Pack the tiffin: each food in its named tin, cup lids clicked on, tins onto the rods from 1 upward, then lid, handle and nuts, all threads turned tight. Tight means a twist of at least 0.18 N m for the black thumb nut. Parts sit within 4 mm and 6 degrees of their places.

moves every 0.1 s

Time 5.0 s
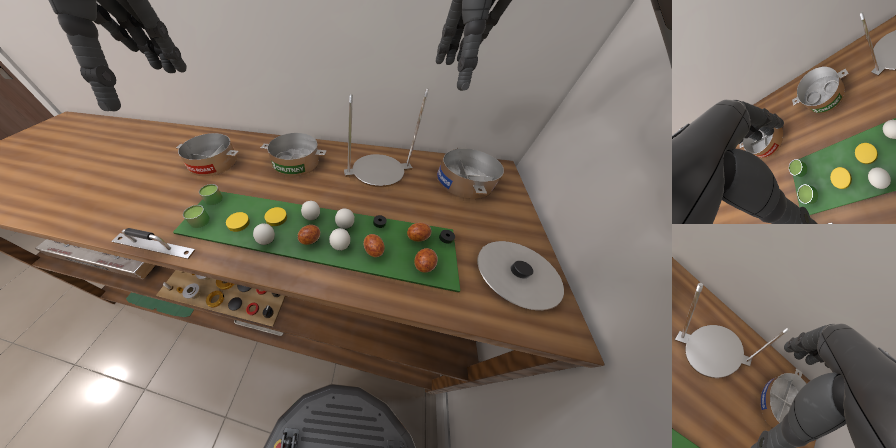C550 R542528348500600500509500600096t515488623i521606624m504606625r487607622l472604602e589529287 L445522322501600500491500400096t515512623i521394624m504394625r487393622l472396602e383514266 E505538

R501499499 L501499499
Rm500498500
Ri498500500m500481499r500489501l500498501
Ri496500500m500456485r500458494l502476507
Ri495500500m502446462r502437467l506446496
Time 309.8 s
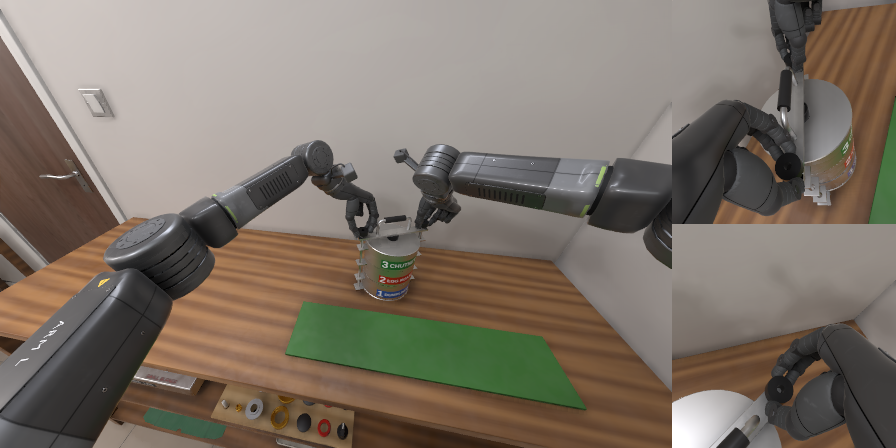C533 R559584378486597520583500556022t515528624i524565625m506565625r490543556l478542551e595530293 L516584369514597480418499442024t516473624i524434625m506433625r490458558l479460553e439554309 E499529

Rt502510498i499496499m500496499 Lt498491498i500502500m500503500
R499499499500498500500t501506498i499497499m500497499 L499499499500498500500t499494499m500502499r500501500
R500498499500494500500t500501500i500499500m500499500 L499499499500494500500t500499500i500501500m500500499r500500499l500500499
R500498499500487500500t500499500i500501500m500501500 L499499499500487500500t500501500i500499500m500499500
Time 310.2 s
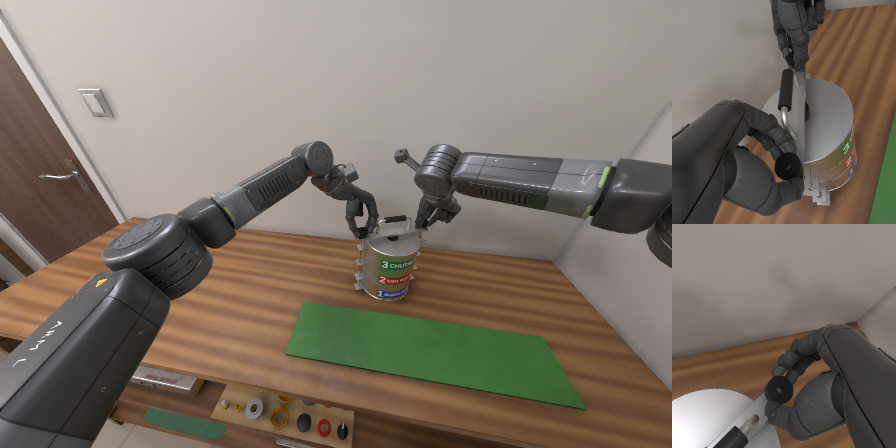C533 R559584378485597519580500560023t515527624i523565625m506566625r489543556l478542551e596530292 L517584369514597480421499439024t516473625i524435625m506434625r490459560l479460554e438554309 E499529

R500499500500474500500t500499500i500501500 L498499499500474500500t500502500i500498500m500498500
R500499500500463500500t500499500i500502500m500502500e524503484 L498499497500463500500t500502500i500497500m500497500e480484497
R501499500501459500500t500498500i500502500m500503500e520497483 L498499496500459500500i500498500m500498500
R501498500501460500500i500502500e514496486 L499498496500460500500i500500499e499485498
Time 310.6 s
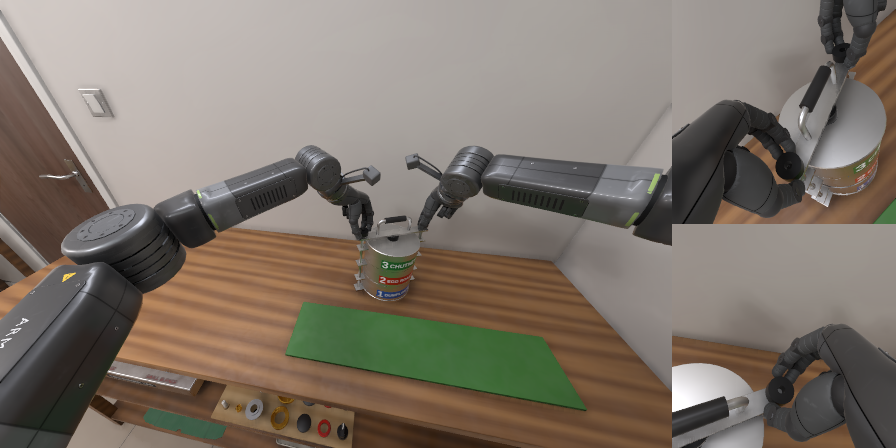C533 R559585378478597510544500590028t515525624i524568625m506568625r489543556l478542551e605531286 L516584369521597489457499409029t516476625i524432625m506431625r490458559l478460553e430548307 E499529

R500498500500461500500i500502500m500501500r500499502l500500501 L499499497500461500500t500501500i500499500r500500502l500500502e509498501
R499498502500461500500r500499504l501497503 L499499498500461500500r500500503l500500503
R500499502500462501500r501498506l500498503 L499499499500461500500r500500503
R500499501500462500500m500501500r500499503l501498505 L499498498500462500500m500499501
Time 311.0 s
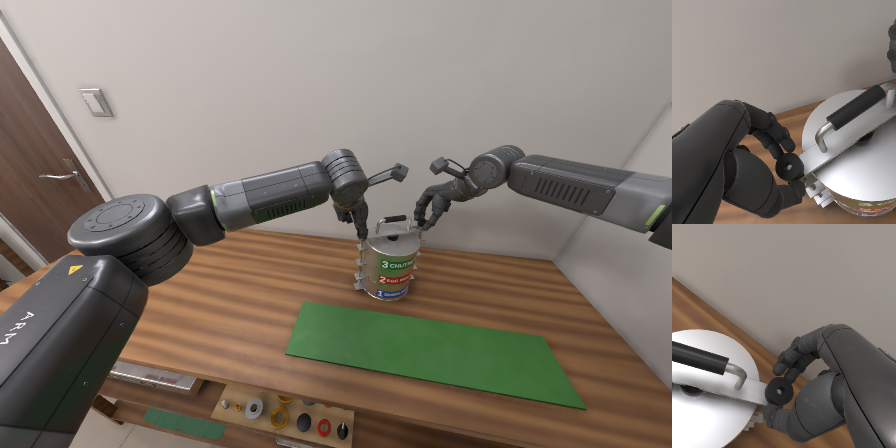C533 R559584379476597496488501599030t515524624i524569625m506569625r490542560l478540554e609536285 L516584369524597503514499401030t516476625i524431625m506431625r490459562l478460556e436545308 E499529

R499500499500462500500r500500502e488511514 L500499497500462500500t499500500r500500502l500500502
R497500499500461500500r500500502l501500504e476499518 L500499497500461500500i500499500r500500502
R497498500501461500500l500500502e464493524 L499498497500462500500r500500502
R497497500501472501500r500500502l500500502e468495520 L499499497500473500500l501500501
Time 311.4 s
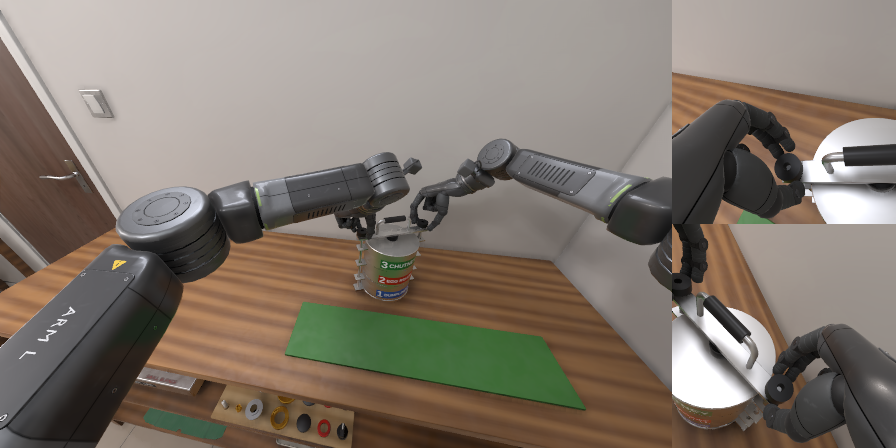C533 R559585378482597483436501577031t515524624i524569625m506570625r490541563l479539559e599538293 L516584369519597515565499424031t515476625i524430625m506430626r490459564l478460558e451543307 E499529

R497495500502488501500r500500502 L499499498500488500500r500501501
R498497498501497500500 Lr500501501l500501501
Rr500499501 Lr500501501l500501501
Rr500499501 L500499498
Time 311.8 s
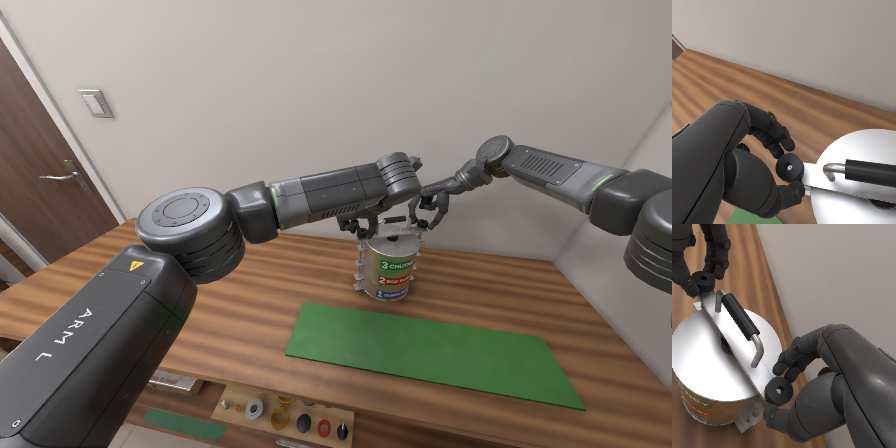C533 R559584379483597483428500569031t515524624i524569625m506570625r490541565l478539560e596537295 L516584368517597517573499431031t515477625i524430625m506430626r490460565l478461559e455543307 E499529

hold
hold
R499499499500505500500t500504500i500496500m500496500 L499499499500505500500t500495500i500502501m500505500
R500499499500512500500t500505499i500497499m500498499 L498499499500512500500i500503501
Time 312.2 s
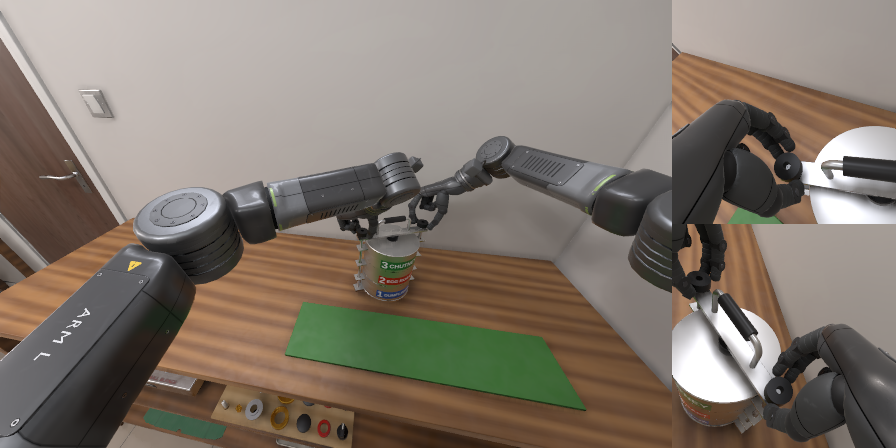C533 R559585379482597483432500573028t515525624i524567625m506568625r490540566l478539560e596537295 L516584368518597516569500427027t515474625i524431626m506433626r490460566l478461559e454543307 E499529

R500498498500526500500t501520495i499491498m500491497r500500498l501500498 L497499500500525500500i500504500
R499498497500538499500t503533487i498485495m499486494r500500497l501500497 L497499501500538499500t500493498m500503498
R498497497501540500500t504533486i498485495r500500497 L497499500500540499500t500488497i499504499m500505498r500500497l501500497e461506502
R498498498501535500500t505531488i498484495m499488496r500500497l501500497 L497499500500534500500i499503499m500505498
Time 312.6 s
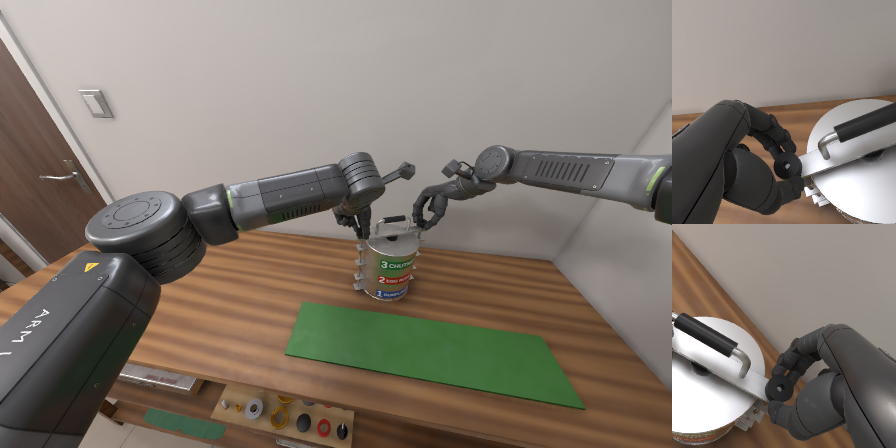C533 R559584379477597494476500597020t513530623i524565625m505565624r490540563l479539557e601525286 L516584368524597505525499403023t517471624i524434625m506434625r490460564l479461558e440545308 E499529

R499498499500530500500t506527490i498485496r500500497 L498499501500529500500i499504499m500507498r500500497
R499498499500528500500t506523492i498488497m500490497r500500497l500500498e485477496 L498499502500528499500r500500497l501499498
R499498498500527499500t506516495i498492498m501494498r500500497l500500498e495491498 L498499501500528499500t498492498i500503499m500505499l501499498e485505500
R499498498500528500500t505511497i499495498m501497499l500501498e498499501 L499499501500528500500t497493498i500502499m500504499r500500497l500500498
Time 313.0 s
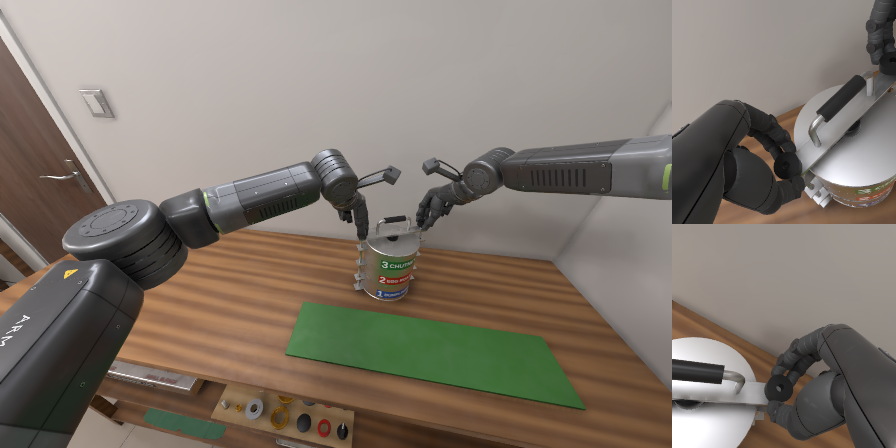C533 R559584378476597504517500598021t514529624i524566625m506565624r490540559l479539554e597515283 L516584369524597495483499401022t517472625i523435625m507434626r490460561l479460555e432548308 E499529

R498499499500530500500t504507499i499496499m501499500r500501497l500501498e497504505 L499499501500529500500t497494499i500501500m500503499r500500497l500500498
R498498499500531499500t503505499i499497499m500499500l500501498e497509509 L499499501500530500500t497495499r500499498
R497498499500532499500t503504499m500500499r500502499l500501499e497514513 L499498501500531499500l500499499
R497499499500532500500t503504499m500500499l500501500e497522518 L499499501500532499500i500500499r499499500l500499500
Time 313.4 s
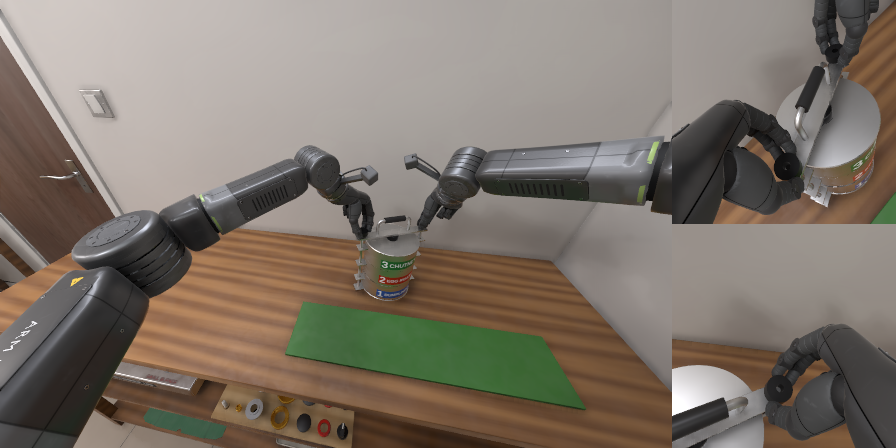C533 R559585378480597514559500581023t515528624i524566625m506566624r490542557l478541552e596518286 L516584369519597485442499419023t516473625i524434625m507434626r491459558l479460553e431552308 E499529

R497498499500533500500t503505499m500499500r499501501e497532522 L499499501500533500500t498496499i500499500m500502500r499499501l500500501
R499498499500530500500t503510498i499494499m500496499e496537523 L500499501500529500500t498497499r500500502l500501502
R500498499500518500500t504516496i499491498m500492498e497526515 L500499500500517499500t498495499i500501500m500502499r500500502
Rr500501499 Li500501500
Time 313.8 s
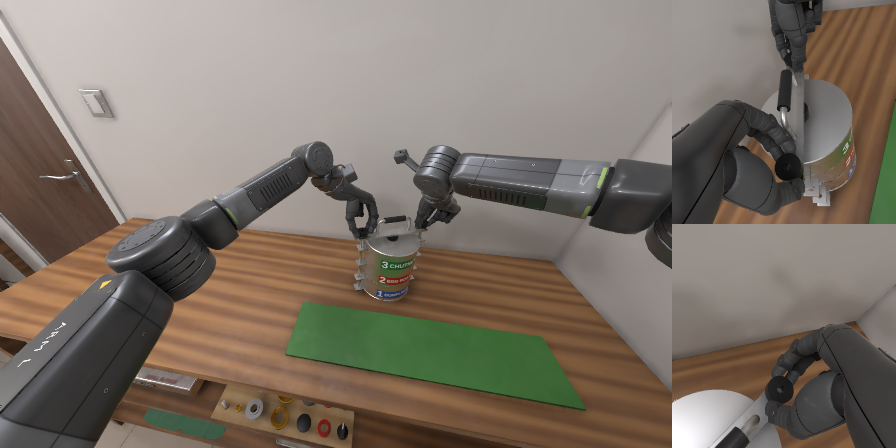C533 R559584378486597520582500557021t515529624i524565625m506565624r490542558l478541552e596530293 L516584369514597480418500443024t516474625i524434625m507435626r490459561l478460555e439555309 E499529

Rl500500499
Rt502513497i499494498m500495498 Lt498495499
R499499499500499500500t501508498i499496499m500497499 L499499499500498500500t498497499m500501500
R500499499500495500500t500502500i500499500m500499500l500500501 L499499500500494501500t500499500
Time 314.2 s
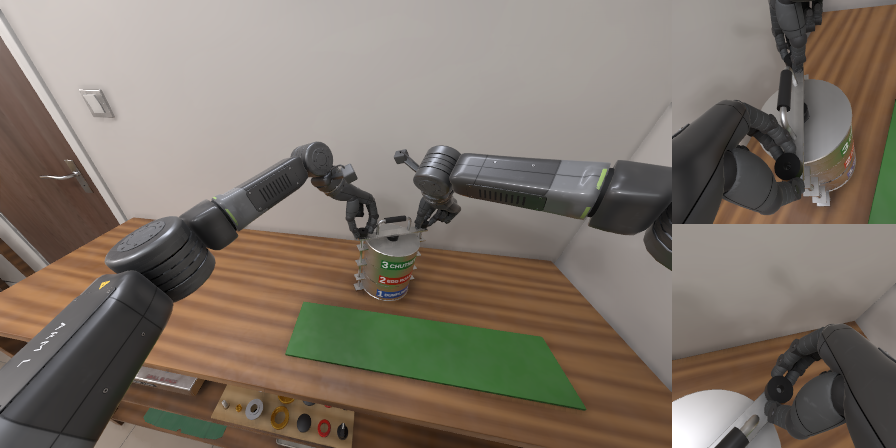C533 R559584378486597520581500558022t516528624i524565625m506565625r490543557l478541551e596530293 L516584369514597480419500441024t516473625i524434625m507434626r490459561l478460555e439555309 E499529

R500498500500487500500t500499500i500501500m500501500r500500501 L498499499500486501500t500501500i500499500m500499500
R500498500500474500500t500499500i500501500m500502500 L498499498500473500500t500501500i500498500m500498500
R500499500500463499500t500499500i500502500m500503500e523501483 L498499497500463500500t500502500i500497500m500498500
R501499500500459500500t500498500i500503500m500502500e519496483 L499499497500460500500t500503500i500497500m500497500
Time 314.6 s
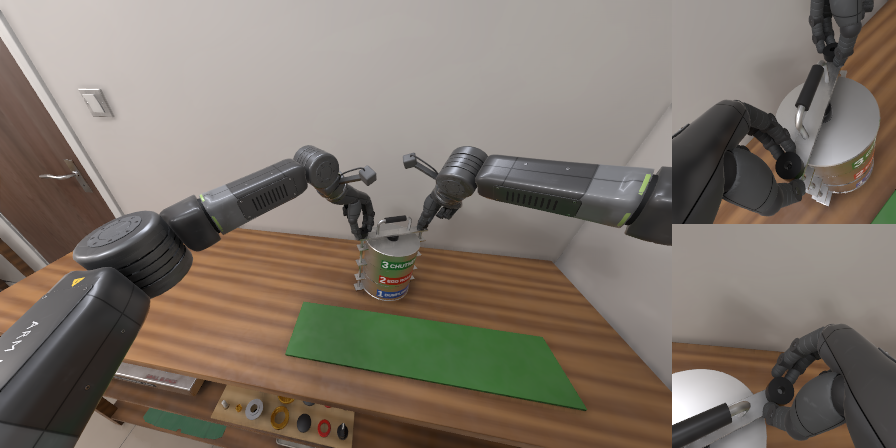C533 R559584378480597512550500586027t516525625i524567625m506567625r490543558l478541552e603531288 L516584369520597487451499413029t516476625i524432625m507432626r490459561l478460555e432552308 E499529

R501498500500459500500t499498499e514496486 L499498497500460500500
R500498500500461500500i500502500 L499498497500460500500r500500502l500500502e508486499
R500499501500462500500t499499500m500501500r500498503l501498503 L499499497500461499500t499500500l500501503
R500500501500462500500i500501500r500499503l500499503 L499500498500462499500r500500502l501501503
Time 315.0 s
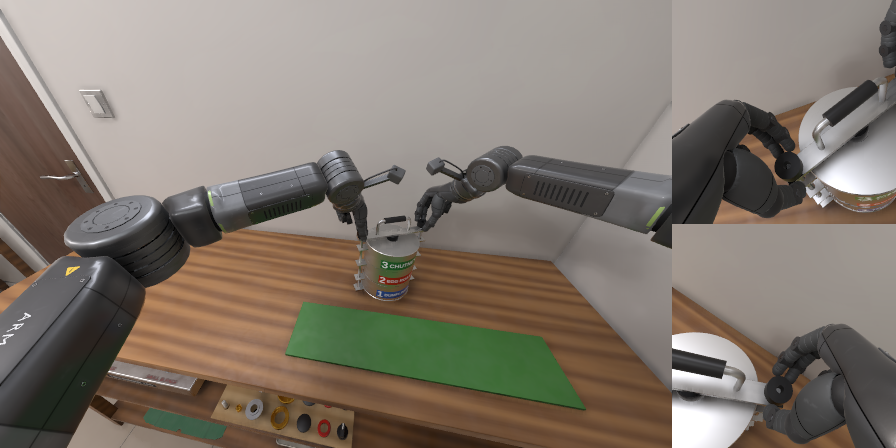C533 R559584379476597498495501600030t515524624i524569625m506569625r490541560l478540554e608534285 L516584369525597501507499400032t515477625i524430625m507430626r490459563l478461557e433546308 E499529

R499500501500462500500m500501500l500500503 L499499498500462500500t499499499r500500502l501500502
R498499500500462500500r500500502l500500503e487512516 L500498497500462500500r500500502
R498499500500461500500r500500502l501500502e475498519 L500498497500461500500r500500502l500500501
R497498500501461500500r500500502l501500502e464493524 L500499497500462500500
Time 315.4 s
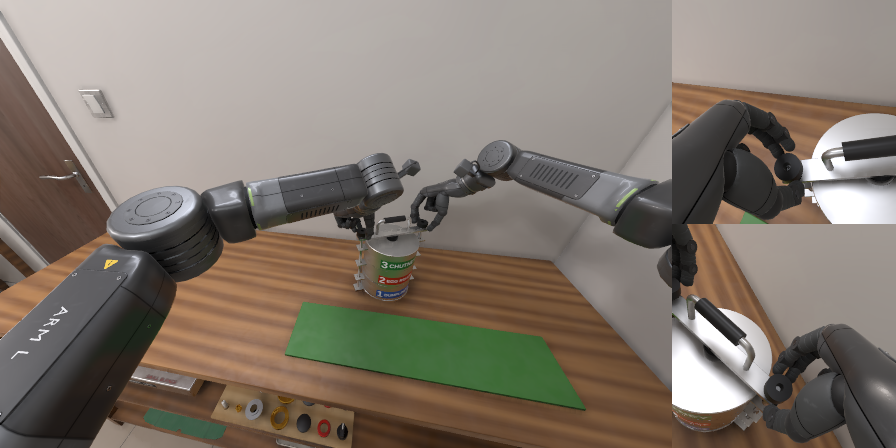C533 R559585379481597485442501582031t515523624i524570625m506569625r490542562l478540557e603539291 L516584369520597514559499420031t515476624i524430625m507430626r490459565l479461559e447543308 E499529

R496497499501472501500r500500502e469496520 L499499497500473500500r500501501
R497497499501487501500r500500502l500500501 L499499498500488500500
L499497498500497500500
Rr500499501l500499501
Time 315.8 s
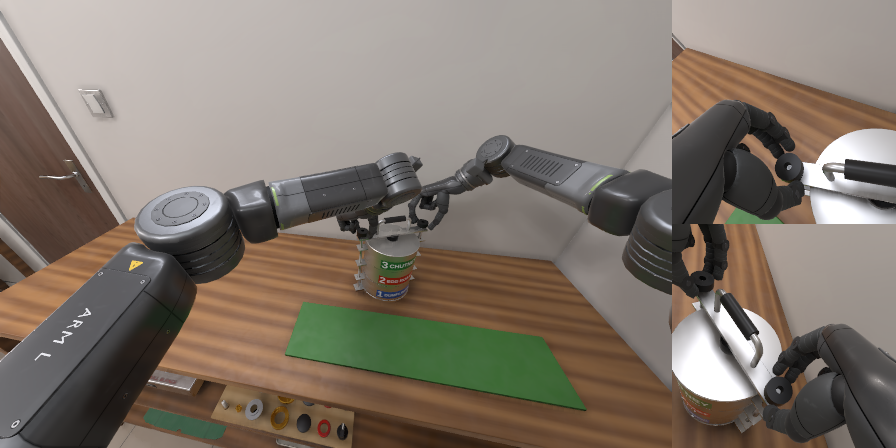C533 R559584379483597483428500570031t515523624i524570625m506569625r490541564l478540558e595537295 L516584368517597517573499432031t515476624i524430625m507430626r490460566l478461559e455543306 E499529

Rr500499501
hold
Rr500499501 L499500500
Rl501500500
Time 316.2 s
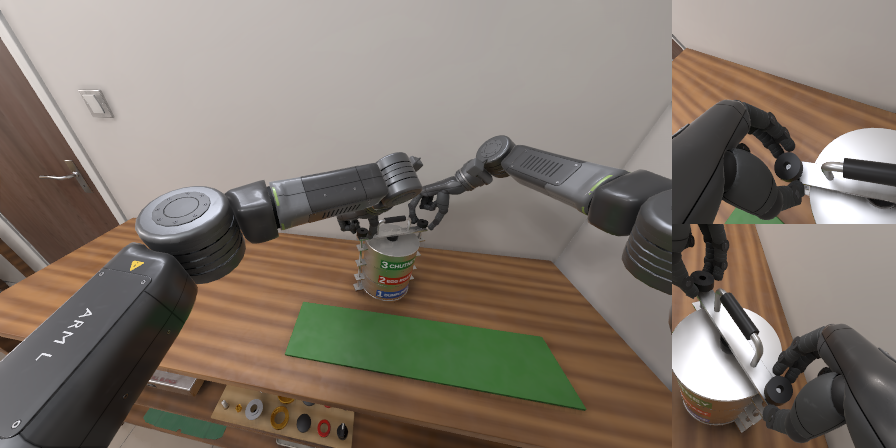C533 R559584379483597482428500570031t515523624i524570625m506569625r490540566l478539559e595537296 L516584368517597517573499431031t515476624i524430625m507430626r490460566l478461559e455543306 E499529

Rr500500501 L499499500
hold
hold
R499498499500505500500t500502500i500499500 L498498498500505500500i500501500m499502499
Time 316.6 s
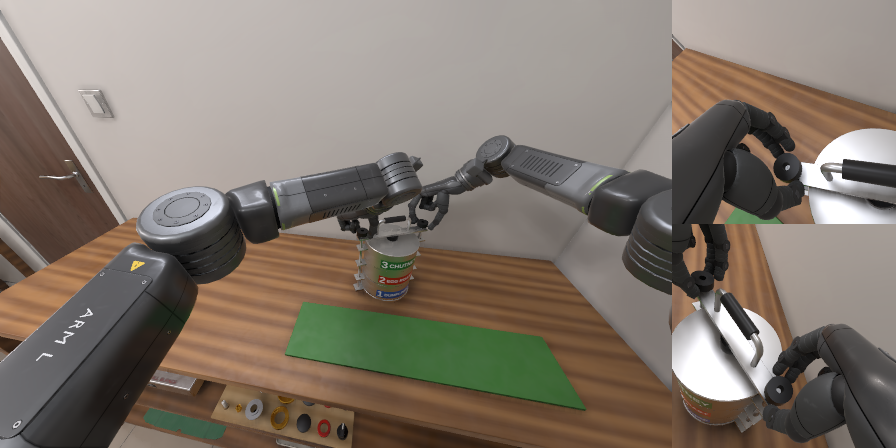C533 R559584379483597483429500570031t515523624i524570625m506569625r490540566l479539559e595537296 L516584368517597517572499431031t515476624i524430625m507430626r490460566l478461559e456543306 E499529

R499498499500512500500t500501500 L497498497500512500500t500496500i500505500m499505499
R500497498500526500500t501513497i499494499m500495499r500500499l500500499 L497498498500526500500m500504500e471499503
R500497497501538499500t500502500i500498500m500499501r500500499l500500501 L498499500500538500500t500496500i500503500
R499498496501540499500t500506499i500497500m500499500l500500501 L498499500500540500500t501492498i499503499m500503499r500500499
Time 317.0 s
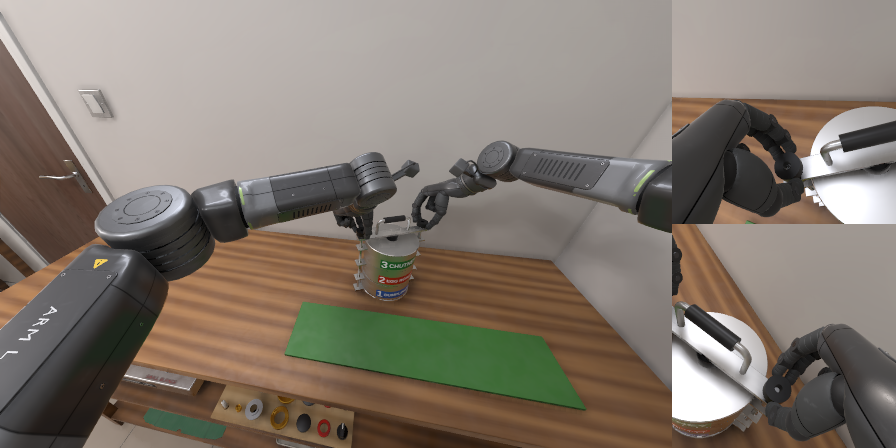C533 R559584379478597491464500593025t514527624i524567625m506567625r490540566l479539560e601529288 L516584368522597509537500407024t515473624i524434625m506434625r490460566l478461559e444543308 E499529

R497498497500534500500t503518495i499491498m500494498r500500498l500500498e489461485 L497499500500534499500t501481494i499509497m499509496r500500497l501499498e470507500
R498499498500530500500t505531488i498485495m499487494r500500497l501500497e482466491 L498499500500529499500t502476492i498512496m499512495
R499498499500528500500t505528489i498487495m499489495r500500497e487478494 L499499501500528500500t501480494m500510496r500500497l501499497
R499498499500528500500t505524492i498488496m500490497r500500497l501501497e494491498 L499499501500528500500t500480494r500500497e487507499
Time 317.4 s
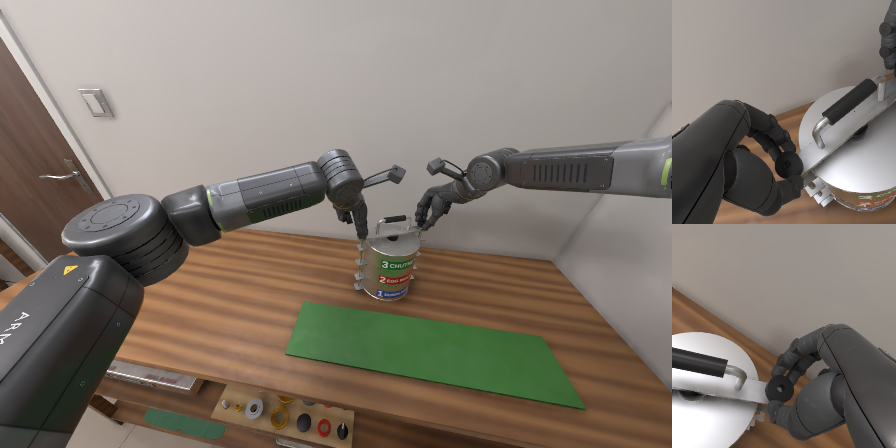C533 R559584378476597501507501600020t513530623i524565625m505565624r490540562l479539557e597516283 L516584368524597498493499400021t516471624i523435625m506435624r490460562l479460556e433546308 E499529

R499498499500529500500t505521493i498489497m500492498r500500497e497498501 L499499501500529499500t500482494i499511497m500509497r500500497l500500498
R499498499500530499500t505519494i498490497m500493498r500500497l500500498e498504504 L500498500499529499500t499484496i499509498m500508498r500500497l500500498
R499498499500530499500t504515496i499492498m500495498r500500497l500500498e498509508 L500498500500529500500t499487496i499507498m500506498l500500498
R499498499500531500500t504511498i499494499m500497499l500500498e497513512 L500499500500530500500t499489497i499506499m500505498r500499497l500499498
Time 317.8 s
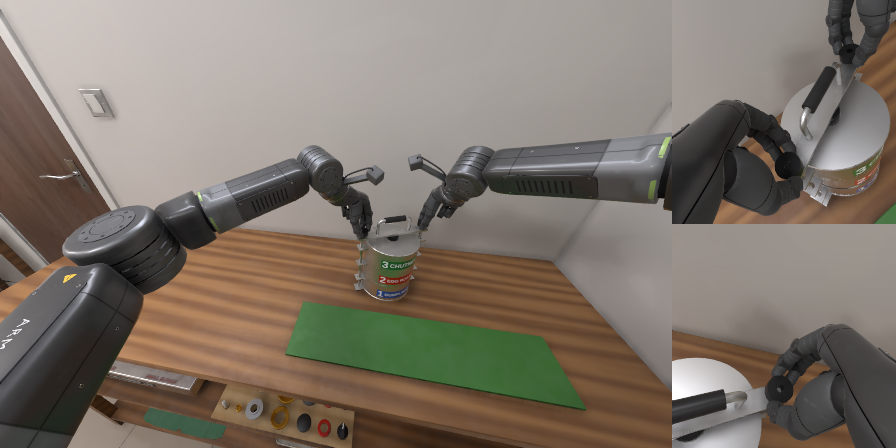C533 R559584378479597511549500587021t514529624i524565625m506565624r490540559l479540554e597516284 L516584369521597487452499412021t516471624i523435625m506435625r490460559l479460554e431550308 E499529

R498498499500532500500t504508498i499496499m500498499r500501498l500501498e496521517 L500499500500532500500t499492498i500504499m500504499l500499498
R498499499500534500500t504507499m500499500l500501498e496533523 L500499500500533500500t499494498i500503499m500503499l500499498
R498499499500530500500t503505499i500498499m501500500r500502499l500501499e496537523 L501499500501530499500t499496499i500502499m501502499r499499499
R499498499500518500500i500497499r499502500e497526515 L500499499501518499500t499497499r499498500
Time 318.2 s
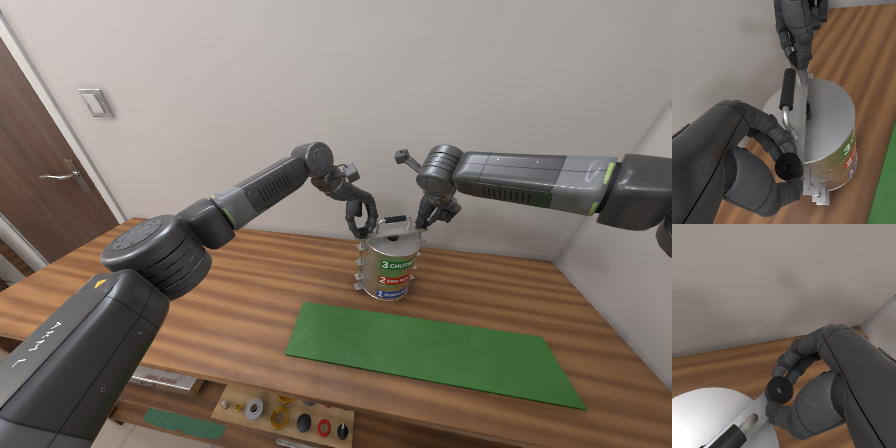C533 R559584378486597520581500559023t514528624i524565625m506566625r490542557l478541552e596528292 L516584369514597479419499441023t515473624i524435625m506435625r490459557l478459552e438554309 E499529

Rt504507498l500500501 Lt499493498i500503499m500503499
R500498499t504509498i499496499m500498499 Lt500488497i499505499m500504499r500499500
Rt504510498m500497499r500500499l501500500 Lt500485496i499506499m500506498
Rt504513497i499494499m500496499l500501499 Lt501484495i499507498m500507497r500500499
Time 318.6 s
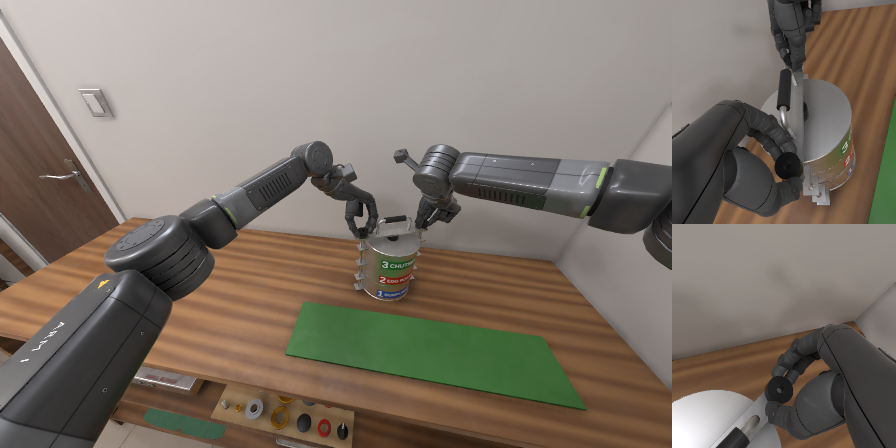C533 R559584378486597520582500557022t515528624i523565625m506566625r490542557l478541552e596530293 L516584369514597480418500442021t515472624i524435625m506435625r490457557l478459552e439555309 E499529

Rt503512497r500501499 Lt501487496i499506498
R500498499500497500500t501505499i500498500m500498500r500501500 L499498499500497500500t500494499i499503499m500503499
R500498500500492500500t500499500i500501500m500501500r500500501l500499501 L499498499500491500500t500501500i500499500m500499500r500500501
R501499500500480500500t500499500i500501500m500502500 L498499498500480501500t500501500
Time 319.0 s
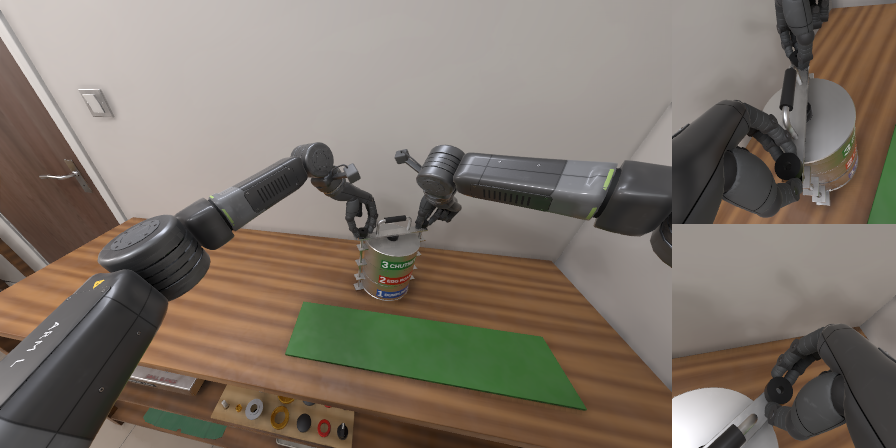C533 R559584378485597519577500564025t515526624i524566626m506567625r490543557l478541552e597530292 L516584369515597481424499435024t514473624i524435625m506434625r490458557l478459551e437554309 E499529

R501499500499468500500t500499500i500502500m500503500e522502485 L498499498500467500500t501501500i500498500m500498500
R501499500499461500500t500499500i500503500e522500483 L498499497500461500500t501502500i500498500m500498500
R501498500500459500500e518498484 L498499496500459500500i500498500
R501499500500460500500e513502489 L499499497500460500500e505493500
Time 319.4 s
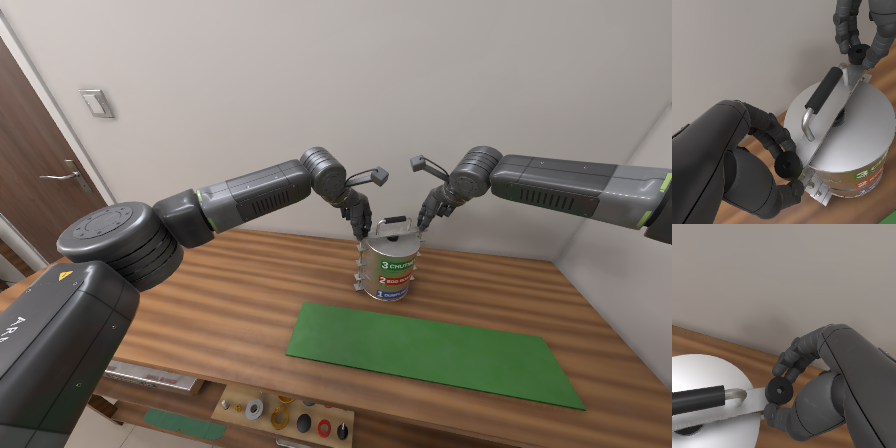C533 R559584378478597507530500595028t515525624i524569626m506569625r490542558l478541552e606531286 L516584368522597492471499404028t515475624i524432625m506432625r490458557l478459551e430548308 E499529

R500499501500461501500t500499500r500500502l501500502 L499499498500461500500t500499500
R499500502500461501500i500501500r500498503l500500503 L499499498500461499500t500499500
R500499501500462500500t500499500m500501500r500499503l501499505 L499498498500462500500m500499500l500500501
R499499500500462500500t500499500e492516513 L499498497500462500500t500501500i500499500r500500503
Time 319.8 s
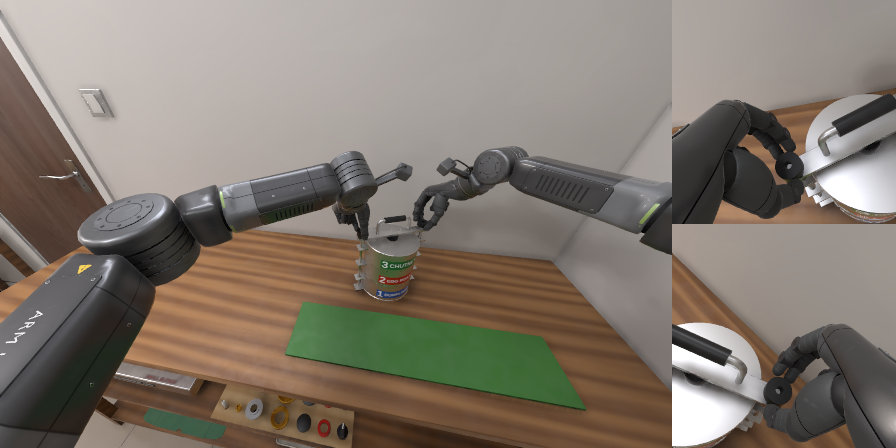C533 R559584379477597493474501597030t515524624i524569626m506569625r490541561l478540557e608537286 L516584368524597506527499404028t515475624i524432625m506431625r490458558l478459552e437546308 E499529

R498499500500462500500r500500502l501499503e481504517 L500498497500461500500r500500504l501502505
R497499500501461500500r500500502e470497523 L500499497500461500500r500502506
R497497499501465501500r500500502e465496524 L500499497500466500500r500502504l500500503
R497497499501479501500r500500502l500500501 L499499498500480500500t500501500r500502503l500500503
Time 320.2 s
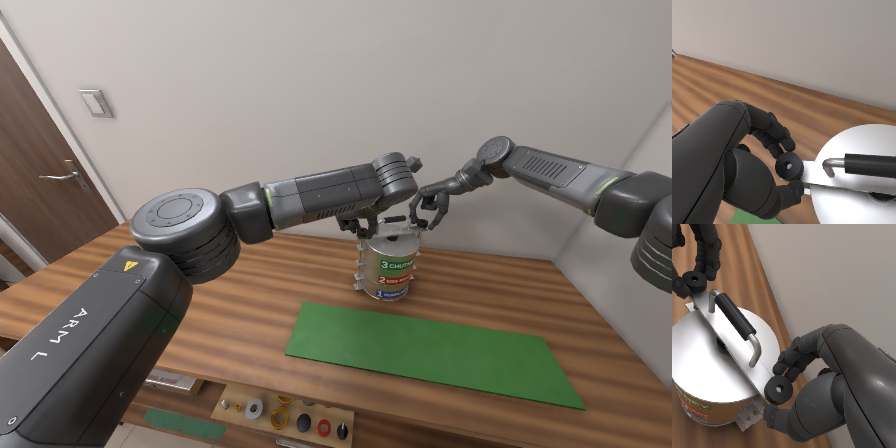C533 R559584379483597483430500571031t515524624i524570626m506570625r490541563l479539559e597537294 L516584368518597517571499430030t515475624i524431625m506431625r490460564l478460557e453543307 E499529

R498497499r500500502 Lr500500502l500500502
L499499498i500499500l501501502
Rr500499501 Lr500500501
Rr500499501
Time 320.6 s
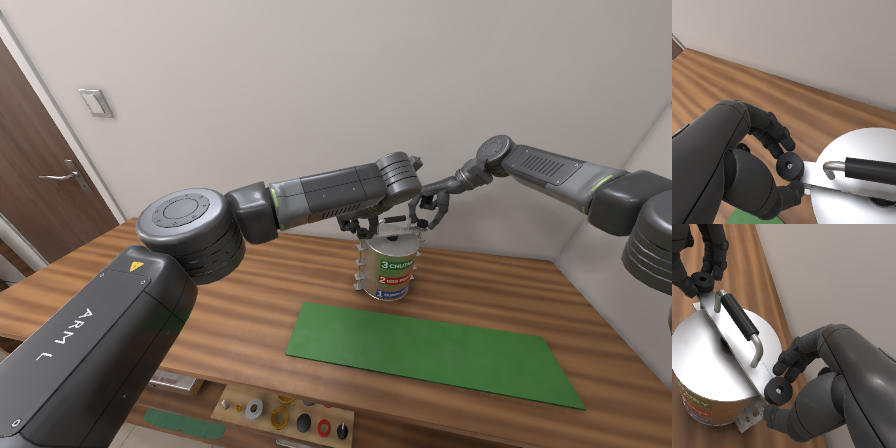C533 R559584379483597483428500570031t515524624i524570626m506570625r490541565l478540559e596538296 L516584368517597517573499431031t515476624i524430625m506431625r490460566l479461559e455543307 E499529

Rt500501500i500498500m500499500 Lm500501500l500500501
R499499499500504500500t500502500i500499500 L499499499500504500500t500496500i500504500m500504500
R499499499500509500500t501515496i499493498m500494498r500500499l501500499 L499499500500509500500
R500499498500521499500t500503500i500497500m500497500r500500501l501500500 L498499500500521500500i500504500
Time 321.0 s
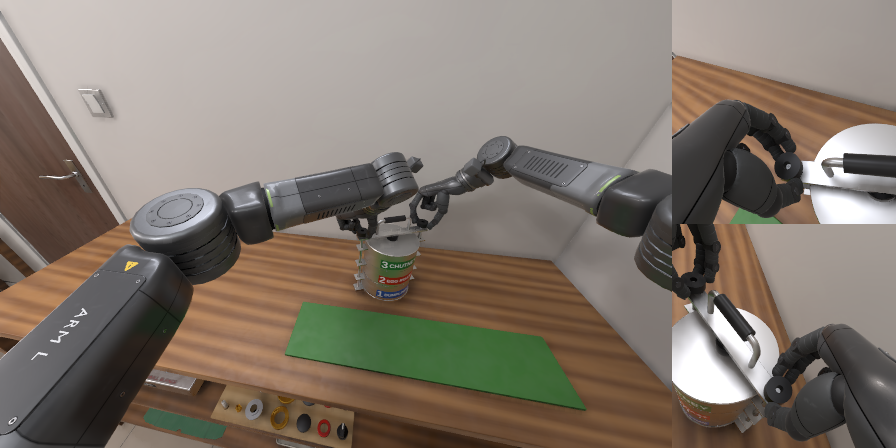C533 R559584379481597484436500577024t515527624i523566625m506566624r490540565l479539559e597537294 L516584368519597515566499424025t515473624i524433625m506434625r490460566l479461560e453543307 E499529

R499498497500535499500t501510498i500496499m500497499r500500499e516470476 L498500500500535500500t501496499m500502499l500500499
R499498497501541500500t503522493i499490497m499492497r500500498l500500498 L497499501500541499500t502485496i499506498m500507497r500500497l500500498
R498498498501536500500t505531488i498485495m499487495r500500497 L498499501500536499500t502475491i498511496m499512495l501500497
R498498499500531500500t505526490i498487496m500490496r500500497l500500497 L499499501500530500500t501480494i498508498m499509497r500500497
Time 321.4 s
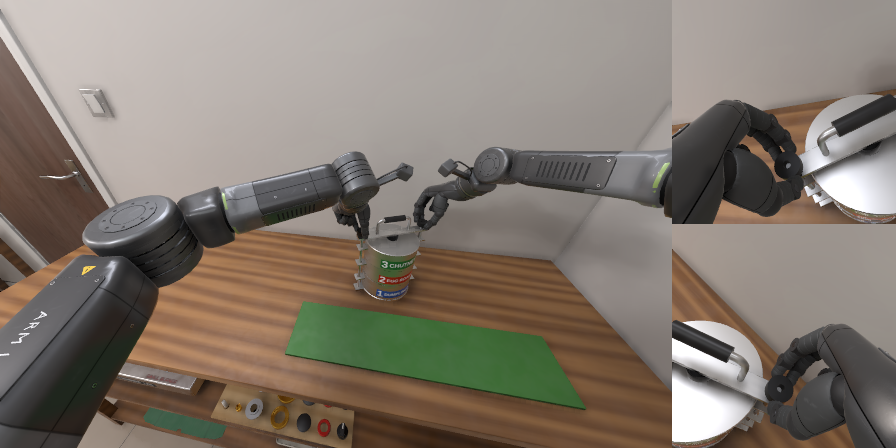C533 R559584379476597496484500599020t513530623i524565625m506564624r490540563l479540557e601522285 L516584369524597503517499401020t516471623i524435624m506435624r490460563l479461557e438546308 E499529

R499498499500528500500t505524491r500500497e484474494 L499498501500527500500t500481494r500500497l501499497
R499498499500528500500t505520494i498489497m500492498r500500497l501501498e492487497 L499499501500528499500t500484495i499506498m501507498r500500497e484505499
R499498499500528499500t505516496i498491498m500494499r500500497l501501498e497497500 L499499501500529499500t499487496i500505498m501505498r500500497l500500498
R498498499500529499500t504513497i499493498m500496499l500501498e498502504 L499499501500529500500r500500497l500500498e492506500
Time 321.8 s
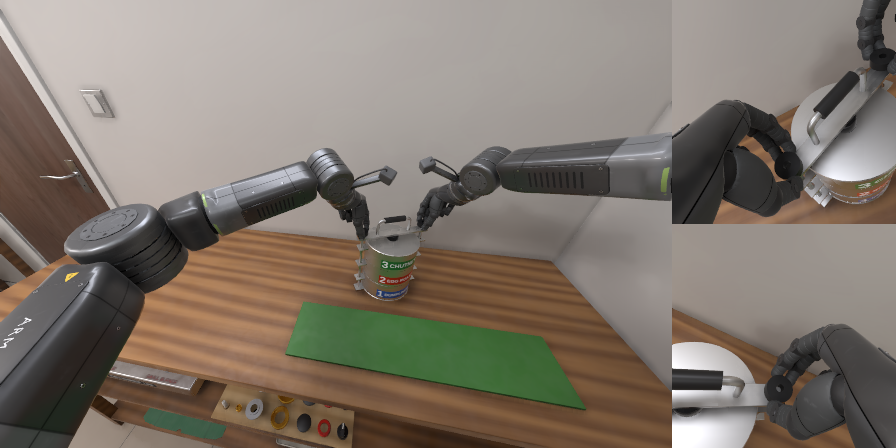C533 R560584378477597505525501597021t514529624i524565625m506565625r490540560l479541554e597515283 L516584369523597493475499403021t516471624i524435624m506435624r490460560l479460554e432549308 E499529

R498499499500530499500t504509498i499495499m500497499r500501497l500500498e498507507 L500499501500529500500l500500498e498505500
R498499499500531500500t503506499i499497499m500499500l500500498e497512511 L500499501500530500500t499487496i499504499r500499498l500499498
R498499499500533500500t503504499m500500499l500501498e496519516 L500499500500532499500t500485495i499505499m500506498r500499498l500499498
R497499499500533499500t503503499i499498499m500501500r499502500l500501500e496529521 L500498500500533499500t500483495i499506499m500507498
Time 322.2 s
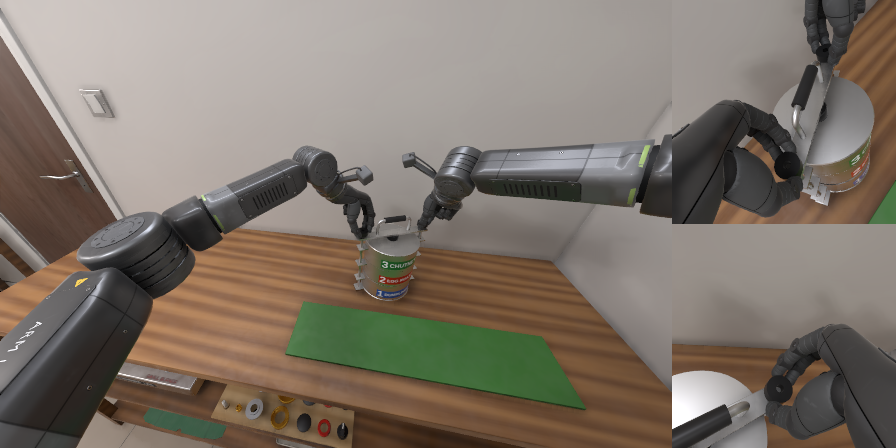C533 R559584378481597516566501575023t514528624i524566625m506566624r490541557l478541552e596520287 L516584369518597483435499424021t515471623i524435625m506435624r490459557l478459552e433553309 E499529

R497498500500532499500r500501501l500500501e495538525 L501498500500532500500t500482494i499507498r500499499l500499499
R499498499500521500500t503507499i499496499m500497500r500500502e496529518 L501499500501521500500t500480494i499509498m500510497
R501499499500509500500t504512497i499493498m500494498r500500501 L500499499t500481494i499508498m500509497r499498499
Rt504519495i499490498m500491497r500501499 Lt500482495i499506499m500507498
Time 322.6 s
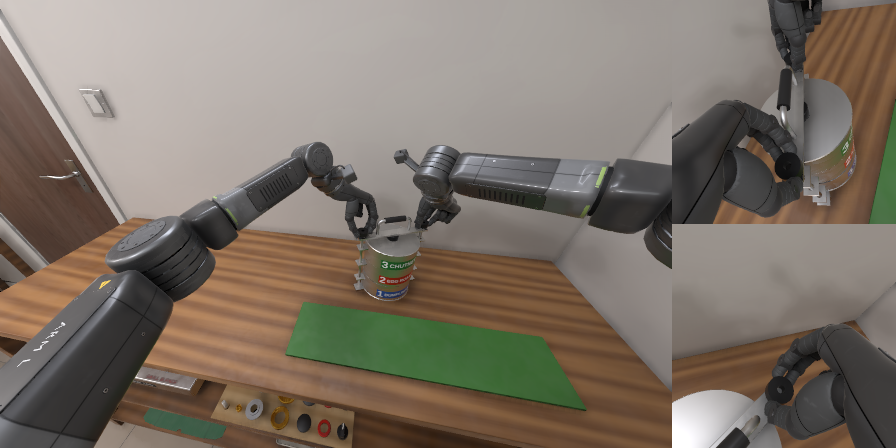C533 R559584378486597520582500557022t516528624i523565625m506565625r490542559l478541553e596530293 L516584369514597480418500442021t515472624i524436625m506436625r490458556l478459551e439555309 E499529

R500498499t503518495i499492498m500493498l500500499 L500499498500500500500t499485496i499504499m500506498
Rt502514496i499494498m500495498 L500499498t499491498i499503499m500504499
R500498499500496500500t501505499i499498499m500498499 L499499498500496500500t500496499i500501499m500502499
R500498500500490500500t500499500i500501500m500501500r500499501l500500501 L499499498500489501500t501500500i501500500m500500499
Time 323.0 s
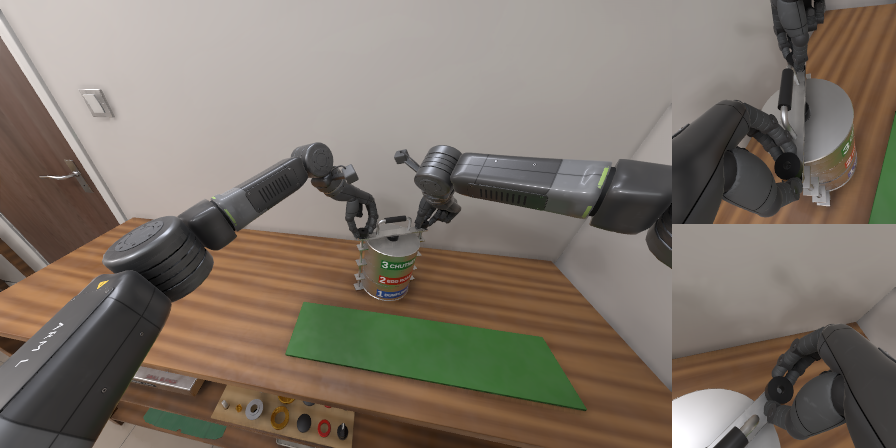C533 R559584378485597519580500560023t516527624i523565625m506565624r490542558l478541552e596530293 L516584369515597480421499439023t514473624i524435625m506435625r490457556l478458551e438555309 E499529

R501498500500477500500t500499500i500501500m500502500 L499499498500477501500t501501500i500499500m500499500
R501499500500465500500t499498500i500502500m500502500e524504484 L498499498500466500500t501501500i500498500m500499500
R501499500500460500500i500503500m500502500e522499482 L498499497500460500500t501502500i500497500m500498500
R501499500500460500500i500502500e515497486 L498499496500460499500i500498500m500498500
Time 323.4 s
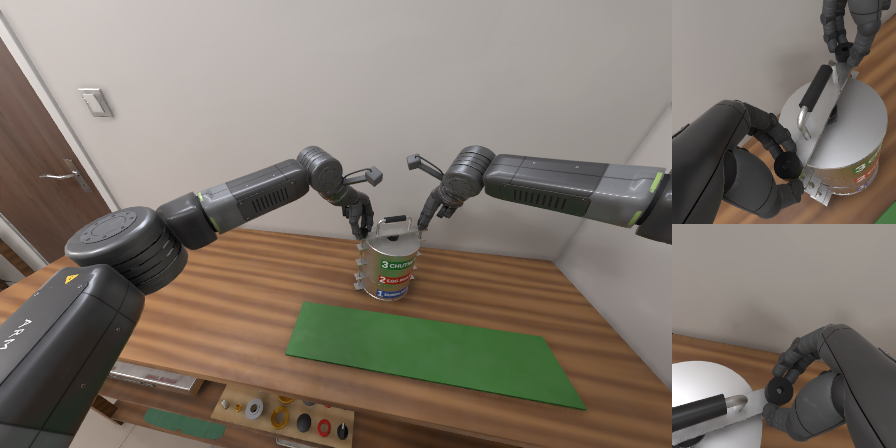C533 R559584379478597509541501591028t516525625i523568625m506568625r490541559l478541553e604531287 L516584369521597490460499408028t515475624i525433625m506432625r490457556l478458551e431551308 E499529

R500498500501461500500 L499498497500460499500t500501500
R499499501501461500500t500499500 L498499498500460500500
R499499501500462501500m500501500r500500502l500500501 L499498498500462500500
R499499501500462501500i500501500r500498503 L499499498500462500500i500499500m500499500r500502502l500501502
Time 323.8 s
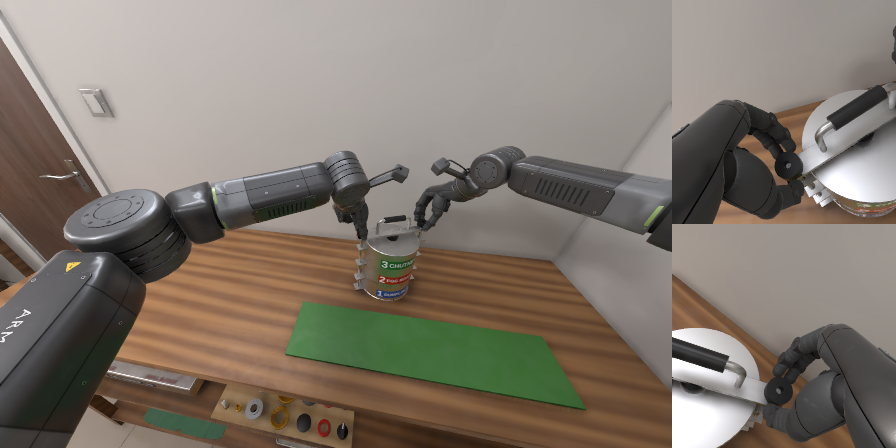C533 R559584379476597496485501599029t516524624i523568625m506569625r490541560l478541554e609536285 L516584369524597504517499401029t515475624i524432625m506431625r490458556l478458551e435544307 E499529

R499499500500462500500r500498503l500500502e490513514 L500499497500462500500r500501504l500501503
R498500500500461499500t499500500m500501501r500499503l501498503e478501518 L500499497500462500500i499499500r501503505l501503504
R497499500501461500500i500501501l501498503e467495525 L500498497500461500500t500501500i499499500r500501506l501501505
R497498499501467501500i500501500r500500502l501499503e466496522 L499499497500468500500
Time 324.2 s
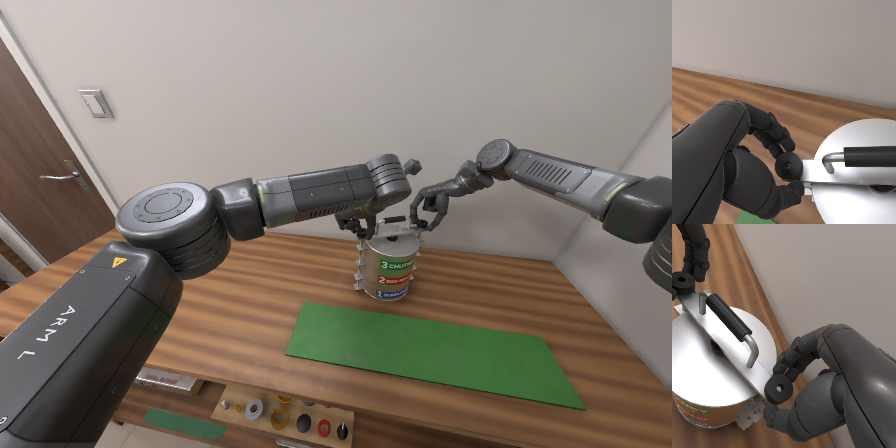C533 R559585379482597483435501576031t515524624i523569626m506570626r490540563l479539557e600538293 L516584368519597516567500426030t515476624i524431625m507431625r490460563l479461557e450541307 E499529

R497496499502483501500r500500502 L500499498500484500500r500499503l500499503
Rl500500502 L499499498r500500502l500500502
Rr500500502 Lr500500502
Rr500501501
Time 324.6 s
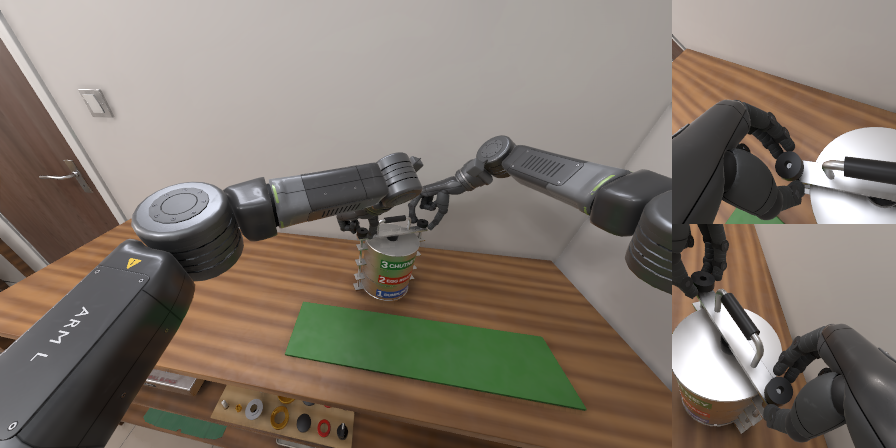C533 R559584379483597483428499570031t515524624i523570625m506570626r490540566l478539559e596537295 L516584368517597517573500431031t515476624i523431625m507431625r490460566l478461559e455541306 E499529

hold
Rt500503500i500499501m500497500 Lt500499500i500501500m500502500
R500499499500504500500t500504500i500496501m500495500 L499500500500504500500t500496500i500504500m500504500
R500498499500510500500t500501500i500498500m500499500 L498499501500510500500
R500497498500524499500t501507499i500497499m500497499r500500499 L498499501500524499500t500498500i500501500m500501500
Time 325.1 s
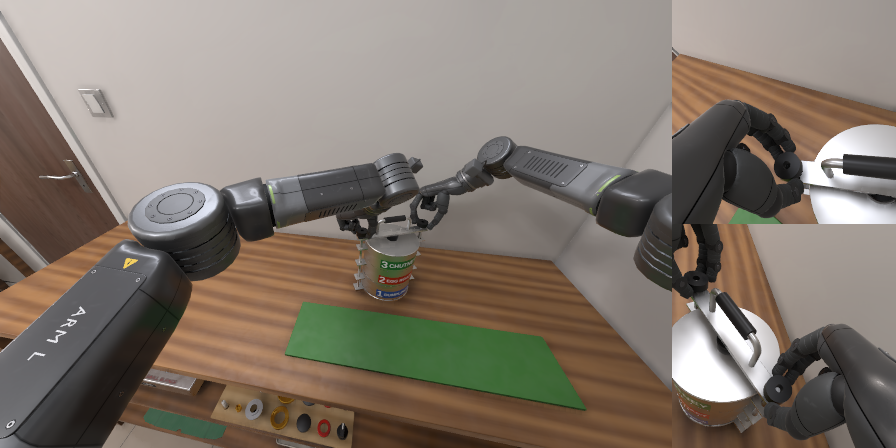C533 R559584379481597484434499575026t515526625i523567626m506566626r490541566l478539559e598536293 L516584368518597516568500426025t515474624i523434625m506434625r490460566l478461559e453541306 E499529

R499498498500537499500t501513496i500496498m500495497r500500497l501500497 L498499500500537499500t501485496i499505498m499507497r500500498l501500499
R498498497500540500500t502516495i499494498m500493497 L497499500500540500500t502476492i499510497m499511495r500500497l501500497e462505502
R498498497500535500500m500495498r500500497 L497498500500535500500t501476492i499510497m500512495r500500497
R498498498500530500500t504517495i499493498m499494498r500500497l501500498 L497498501500530499500t500476491i499511497m500513495r500500497l501500497
